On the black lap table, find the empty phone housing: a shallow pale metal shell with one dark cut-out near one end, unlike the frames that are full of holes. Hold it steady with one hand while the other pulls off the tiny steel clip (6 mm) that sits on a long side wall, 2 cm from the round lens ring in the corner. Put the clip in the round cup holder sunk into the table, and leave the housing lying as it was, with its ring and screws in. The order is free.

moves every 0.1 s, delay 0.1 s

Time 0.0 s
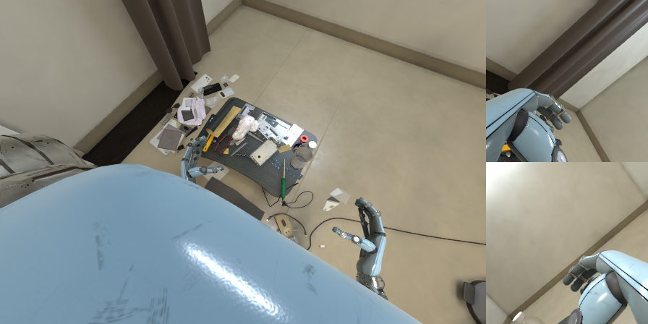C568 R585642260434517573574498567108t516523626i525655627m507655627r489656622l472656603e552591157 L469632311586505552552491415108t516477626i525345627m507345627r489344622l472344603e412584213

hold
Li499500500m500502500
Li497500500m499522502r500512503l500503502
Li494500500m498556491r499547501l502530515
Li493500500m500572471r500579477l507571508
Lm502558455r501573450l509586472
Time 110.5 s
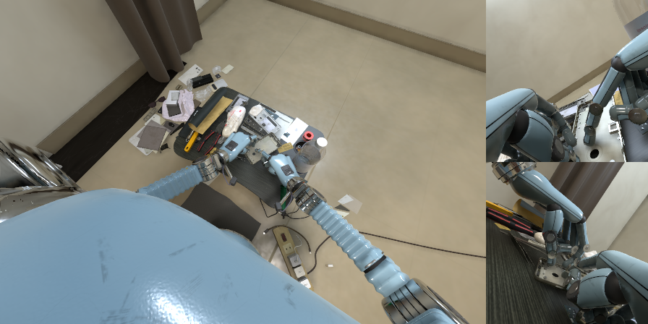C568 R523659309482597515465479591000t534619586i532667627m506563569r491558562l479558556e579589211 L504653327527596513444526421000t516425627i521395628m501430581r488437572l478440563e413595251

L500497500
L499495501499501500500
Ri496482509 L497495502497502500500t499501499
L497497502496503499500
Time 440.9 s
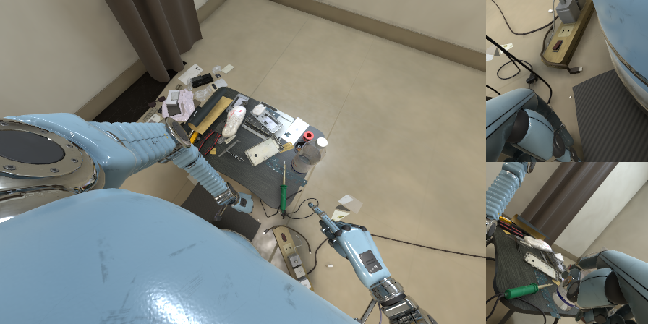C568 R558636249492597524468475591000t534619586i532667627m506563569r491558562l479558556e582554148 L491714271455589510414454520004t518431629i516391628m507429579r490437572l479439562e446594302

hold
hold
hold
hold
hold
hold
hold
hold
L500500500
hold
L500500500
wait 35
Lm500502502
Lt498503500i500494501m500500504r500500501
Lt498520501i499477502m499493521r500499510l501501505
Lt499533499i501463500m498455543r498476539l502495529
Lt500545494i505454492m498426538r495430549l497459552
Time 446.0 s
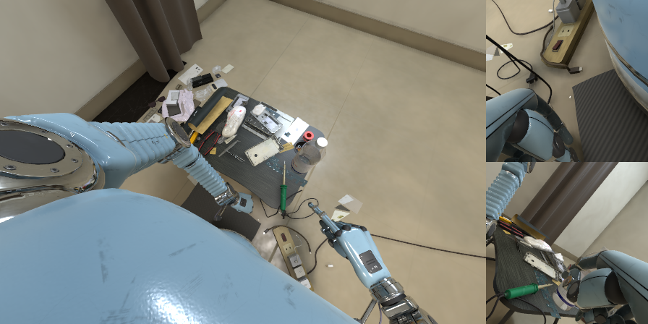C568 R558636249492597524468475591000t534619586i532667627m506563569r491558562l479558556e582554148 L490714271455589510414454520015t516437629i516382629m506428586r490437575l479439564e446594302

Lt500541489i508465489m500414514r497399526l491411535
Lt500527491r501427504l489405499
Li504491495m502474493r503467492l496442480
Lm501491496r502486493l501480484
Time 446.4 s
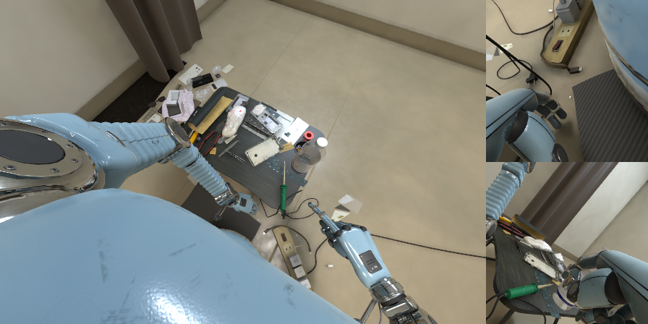C568 R558636249492597524468475591000t534619586i532667627m506563569r491558562l479558556e582554148 L491714271455589510414454520108t516487621i523334620m505338622r487343620l471356611e446594302

Lr500490495l502492491
Lt500495503i501503503m500503503r500503503l501503503
Lt500489507i500512508m500512508r500511508l500509509
Lt500486507i500512508m500512508r500512507
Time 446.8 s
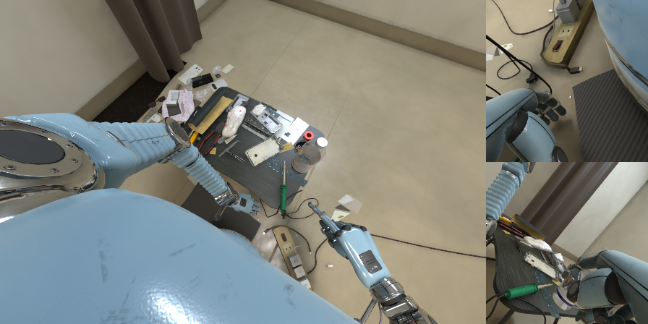C568 R558636249492597524468475591000t534619586i532667627m506563569r491558562l479558556e582554148 L491714271455589510413454520108t516490620i525331619m506330619r489332615l472336594e446594302

Lt500486503i500513505m500512505r500512504l500508507
Lt500490500i500512502m500512502r500512501l500512502
Lt500494500i500511501m500512501r500513501l500511500
Lt500496502i500513501m500513501r500512500l500509498
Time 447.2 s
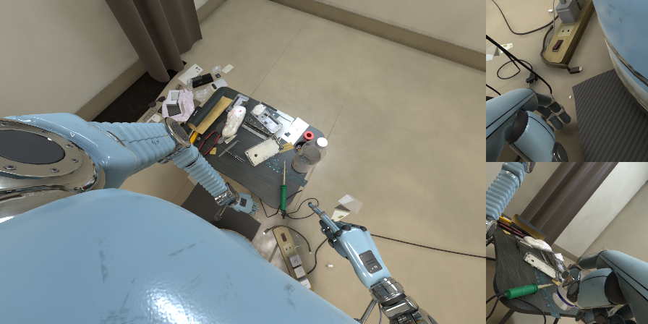C568 R558636249492597524468475591000t534619586i532667627m506563569r491558562l479558556e582554148 L490714271455589510414454520108t516473626i525348627m506347627r489349622l473351609e446594302

Lt500493501i500513500m501513500r500512500l499509498
Lt500487499i500512500m501512500r500512500l500510499
Lt500489499i500512500m500512500r500510500l500504499
Lt500492498i500505500m500505500r500505500l500502500
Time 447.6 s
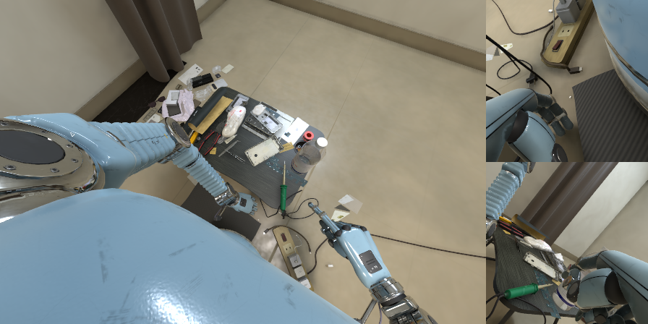C568 R558636249492597524468475591000t534619586i532667627m506563569r491558562l479558556e582554148 L490714271455589510414454520084t516465629i525364627m507364627r489365622l472367606e446594302

Lt500495499i500505500m500505500r500503500l500501500
Lt500495500
Lt500495500
Lt500495500
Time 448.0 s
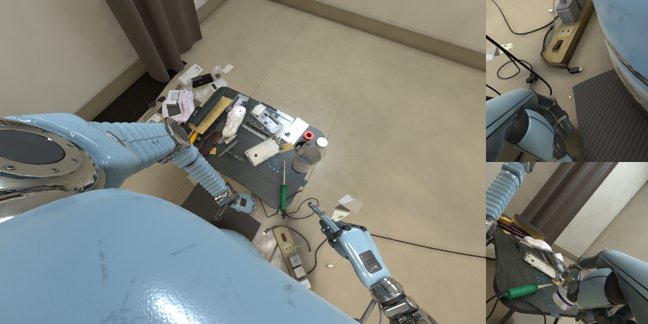C568 R558636249492597524468475591000t534619586i532667627m506563569r491558562l479558556e582554148 L490714271455589510414454520066t516455628i525372627m507372627r489371622l473369606e446594302

Lt500499500i500501500m500501500
Lt500498500i501500500
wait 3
Lt500496500i499504500m500504500r500504500l500504500
Lt500488499i499512500m500512500r500512500l500512500
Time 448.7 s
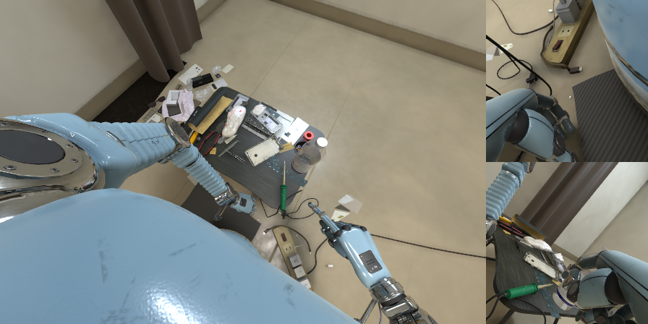C568 R558636249492597524468475591000t534619586i532667627m506563569r491558562l479558556e582554148 L490714271455589510414454520060t517449628i525373627m507373627r489372622l473369606e446594302

Lt500488499i500512500m500512500r500512500l500512500
Lt500489499i500511500m500510500r500511500l500510500
Lt500498500i500502500m500501500l500505500
Lt500498500i500502500m500502500r500502500
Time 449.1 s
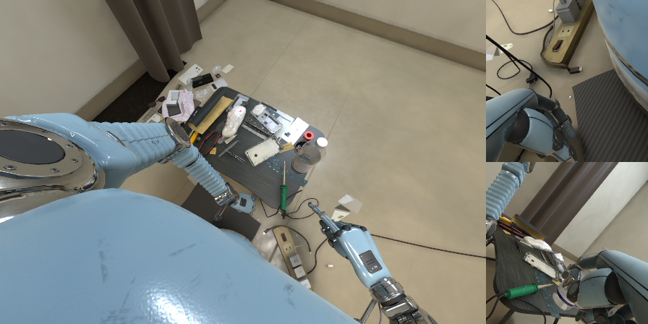C568 R558636249492597524468475591000t534619586i532667627m506563569r491558562l479558556e582554148 L490714271455589510414454520033t517436627i525387627m507386627r489386622l472383606e446594302

Lm500501500r500501500
Lt500496500i500503500m500502500
Lt499500500i500501500m500501500
Lt500499500i500502500m500501500
Lt500500499i500500501
Li500499500
Li500499500
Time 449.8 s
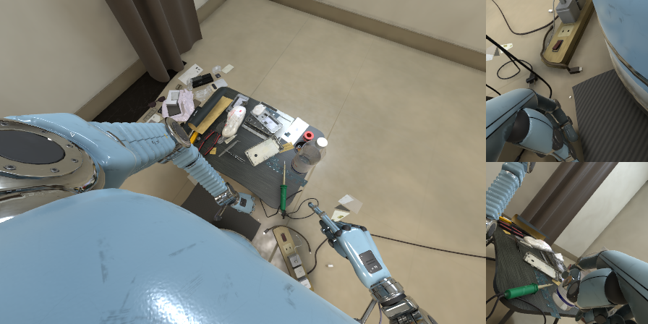C568 R558636249492597524468475591000t534619586i532667627m506563569r491558562l479558556e582554148 L490714271455589510414454520029t516434627i525389628m507388627r489388622l472385606e446594302

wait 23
Lt500505501i500495501m500504499
Lt500515503i498482503m499519490r499512497l501506500
Lt500529503i496472502m499534475r499531485l503527495
Lt500535500i495466499m500535462r501544463l506545478
